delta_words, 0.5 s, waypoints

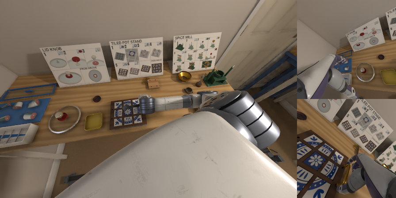R -39 588 321, 0 100 0, -17 0 99, 52, tips 15 1 125, 15 90 125, 6 45 63, -10 42 56, -22 42 51. L -496 213 159, 0 100 0, 57 0 -82, 96, tips 15 12 123, 21 -106 124, 4 -106 125, -13 -107 122, -28 -104 102. Base. Head -35 57. Camera 661, 0 84 54, 100 0 0

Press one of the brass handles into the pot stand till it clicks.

R down 1 near 2 tipaway 0 close 15t500509500i500491500m500500500r500500500l500500500 L away 1 B500500500
